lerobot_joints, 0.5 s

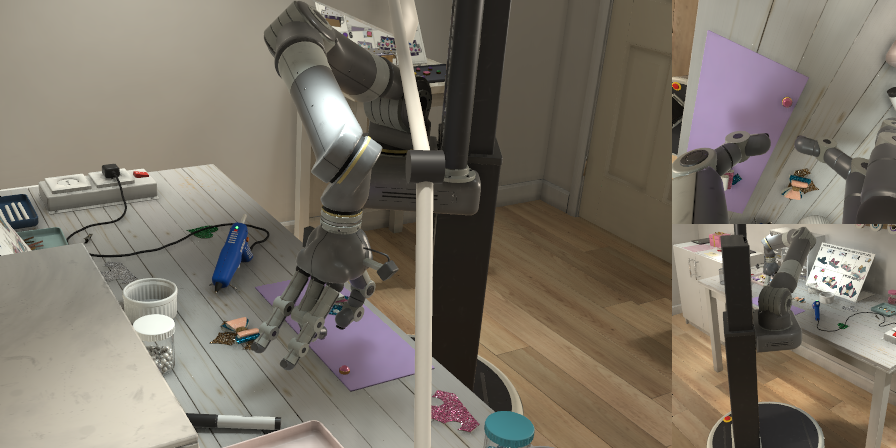R joints -53 59 58 74 -78 87 34, 143 662 808, 4 0 -100, 60 80 3, 28, tips 0 -28 158, 30 123 158, 0 23 160, -30 121 160. Torso joints 613. Base. Camera 74 1805 1478, 5 -92 -39, -100 -8 4
{"j1.pos": -52.7, "j2.pos": 59.3, "j3.pos": 57.9, "j4.pos": 74.1, "j5.pos": -77.8, "j6.pos": 87.1, "j7.pos": 33.8, "grip.pos": 19, "thumb_x.pos": 0.0, "thumb_y.pos": -28.3, "thumb_z.pos": 157.5, "index_x.pos": 30.3, "index_y.pos": 123.3, "index_z.pos": 158.3, "middle_x.pos": 0.0, "middle_y.pos": 23.2, "middle_z.pos": 160.0, "ring_x.pos": -30.3, "ring_y.pos": 121.5, "ring_z.pos": 159.9, "t1.pos": 613.0, "forward.pos": 0.0, "left.pos": 0.0, "turn_left.pos": 0.0}

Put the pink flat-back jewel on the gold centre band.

{"j1.pos": -56.0, "j2.pos": 62.9, "j3.pos": 58.9, "j4.pos": 68.7, "j5.pos": -79.2, "j6.pos": 87.5, "j7.pos": 27.0, "grip.pos": 14, "thumb_x.pos": 0.0, "thumb_y.pos": -25.4, "thumb_z.pos": 157.7, "index_x.pos": 30.3, "index_y.pos": 124.8, "index_z.pos": 157.3, "middle_x.pos": 0.0, "middle_y.pos": 22.7, "middle_z.pos": 159.6, "ring_x.pos": -30.3, "ring_y.pos": 125.7, "ring_z.pos": 156.6, "t1.pos": 612.6, "forward.pos": 0.0, "left.pos": 0.0, "turn_left.pos": 0.0}
